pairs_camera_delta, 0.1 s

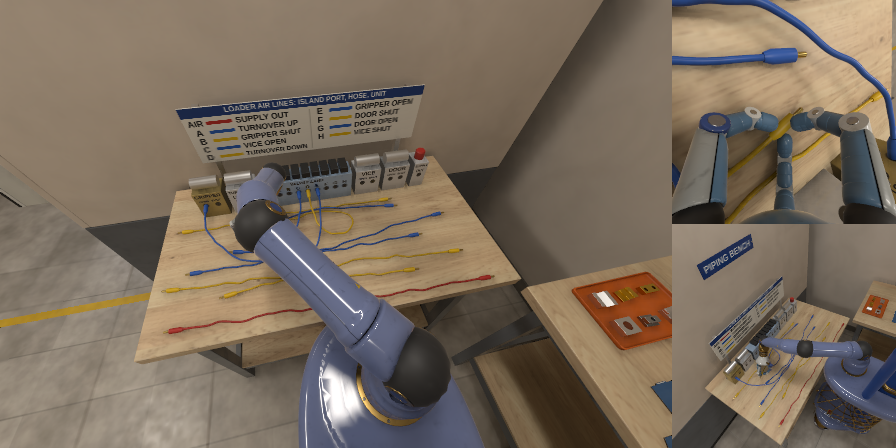R -307 35 867, -49 70 51, -74 -65 17, 17, tips 0 -16 133, 14 8 133, -14 9 132. Base. Head -12 52. Camera 711, 0 -62 -79

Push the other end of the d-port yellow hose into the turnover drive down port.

position x=-1 y=+3 z=+2 rotation rx=-0.2 ry=-0.1 rz=+0.0 grip=-16 thumb thumb_x=+0 thumb_y=+3 thumb_z=-1 index index_x=-3 index_y=-1 index_z=-1 middle middle_x=+4 middle_y=-3 middle_z=-1 | base forward=+0 left=+0 turn_left=+0.0
